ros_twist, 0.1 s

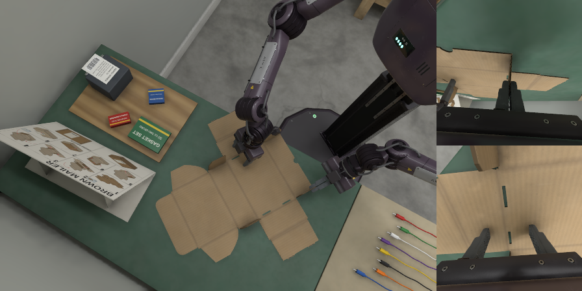R 518 -61 816, 21 0 -98, -1 100 0, 69. L 361 164 860, 71 0 -70, -1 100 -1, 2. Base. Camera 776 180 1974, -16 -25 -95, -89 46 3

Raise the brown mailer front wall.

right_twist: {linear: {x: 0.000, y: 0.000, z: 0.000}, angular: {x: 0.00, y: 0.00, z: 0.00}}
right_gripper: {position: 0.070}
left_twist: {linear: {x: 0.000, y: 0.000, z: 0.000}, angular: {x: 0.00, y: 0.00, z: 0.00}}
left_gripper: {position: 0.000}
cmd_vel: {linear: {x: 0.000, y: 0.000}, angular: {z: 0.00}}
